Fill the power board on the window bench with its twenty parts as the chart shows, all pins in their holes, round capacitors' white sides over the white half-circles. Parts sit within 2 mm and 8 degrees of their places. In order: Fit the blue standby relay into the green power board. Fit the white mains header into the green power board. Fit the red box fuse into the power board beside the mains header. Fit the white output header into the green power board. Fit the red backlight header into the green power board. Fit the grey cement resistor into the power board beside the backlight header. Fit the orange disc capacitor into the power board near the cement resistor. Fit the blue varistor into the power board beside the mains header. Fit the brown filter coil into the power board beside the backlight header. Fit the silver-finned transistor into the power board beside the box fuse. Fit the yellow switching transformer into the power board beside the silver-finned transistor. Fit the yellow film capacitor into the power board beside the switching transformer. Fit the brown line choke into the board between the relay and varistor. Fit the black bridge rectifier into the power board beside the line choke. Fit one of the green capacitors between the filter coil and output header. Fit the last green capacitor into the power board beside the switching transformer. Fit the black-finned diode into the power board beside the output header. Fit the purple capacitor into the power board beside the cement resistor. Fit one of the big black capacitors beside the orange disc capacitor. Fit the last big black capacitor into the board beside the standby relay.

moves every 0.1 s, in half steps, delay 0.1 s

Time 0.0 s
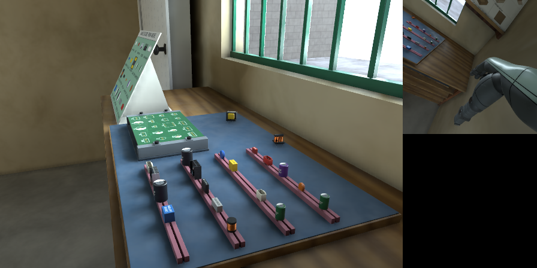C520 R463501243500600500598500520115t519487648i527625649m505626650r484626645e390492287

hold
Rm500498500
Ri497500500m500477498r500488501
Ri495500500m501448482r500451492
Ri493500499m502435455r502430465
Rm502453450r503440438
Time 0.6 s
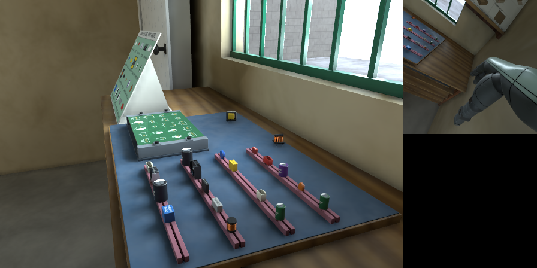C520 R463501243500600500598500520092t519487648i522623649m506573631r483577636e390492287

Rm502479464r504472444
Rm501495485r501494469
Rm500498492
Ri500501500m500500494
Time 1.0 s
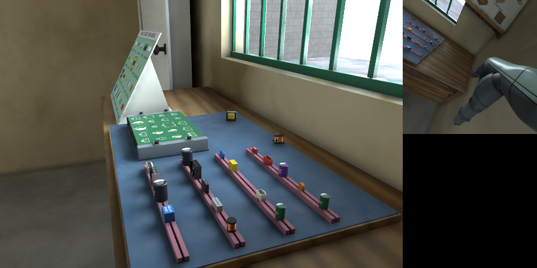C520 R463501243500600500598500520080t520487647i520621650m508552594r487548580e390492287

R500504514t500503501i500497500
R501510535t500507501i500494500
R502518559500498498500t500510501i500491500
R503522579t500511500i500490500
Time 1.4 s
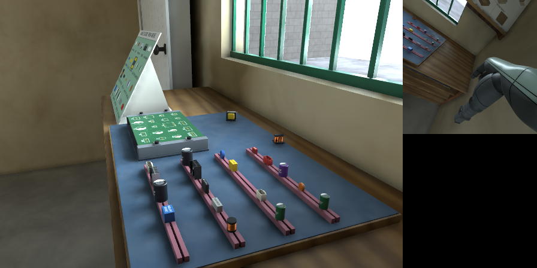C520 R464503250501600500598499521070t520494649i520614650m508552590r486548580e390497291

R505528596t500510500i500490500
R504530602502498498500t500510500i500489500
R504530602t500511500i500489500
R504530602t500511500i500489500
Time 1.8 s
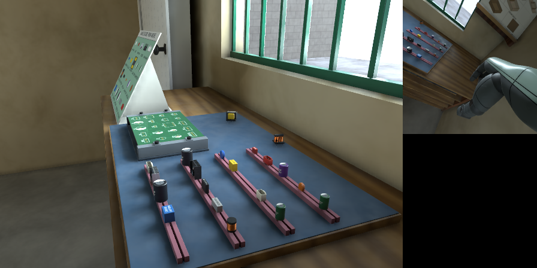C520 R465510271502600500598498522051t520507649i520600650m508552590r486548580e387509305

R506530602502498498500t500511500i500489500
R506532602t500510500i500489500
R504532602502498498500t500510500i500489500
R504530602t500510500i500489500
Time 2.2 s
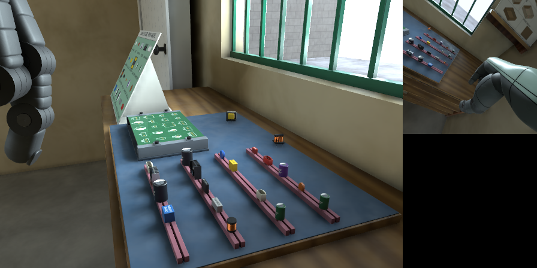C520 R466517294503600501597496523031t520520649i520587650m508552590r486548580e384518319

R504530602500498498500t500510500i500495500
R504530602t500510500i500496500
R504534602502498498500t500504499i501493499m500500499r500500499
R504536600t501515496i503481495m500500497r500500497
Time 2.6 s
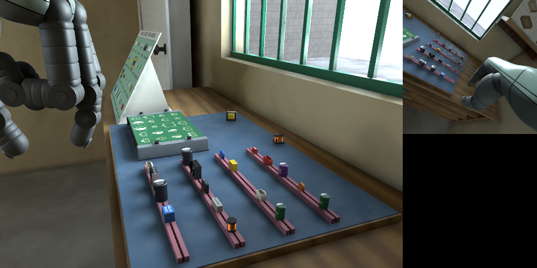C520 R467524316504600501597495524016t520531649i520580650m508552589r486548580e378525332

R503548591502498498500t500501500i499500500m500500501r500500499
R503562579503498496500t500503500i500499500m500500501
R502570557t499495502i498511502m500500502r500500502
R501570535r500500501
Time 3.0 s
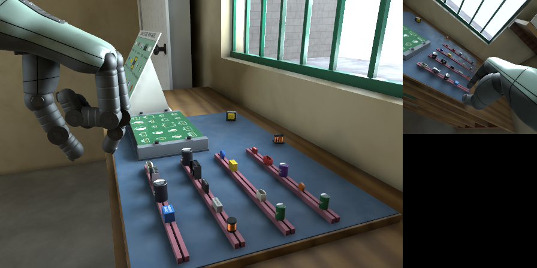C520 R467536334506600502597494525010t520535648i521575649m508552589r486548579e369530342

R502560514i499505501
R499546504
R500528500
R500510500
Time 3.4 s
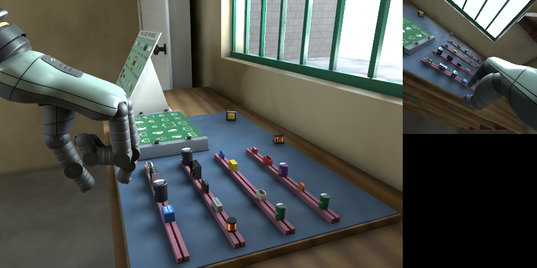C520 R468547336506600502597494525014t519533649i520580650m508552590r486548580e363531344

hold
hold
hold
B505500500
B517500500
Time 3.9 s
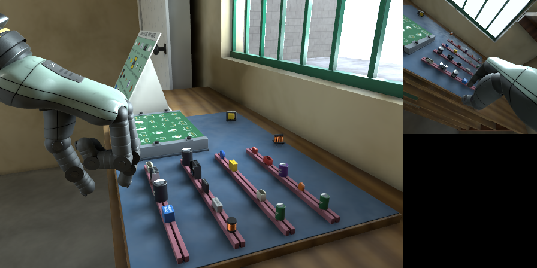C520 R468547336506600502597493524014t519533649i520580650m508552590r486548580e364531344

B530500500
B538500500
B539500500
B532500500
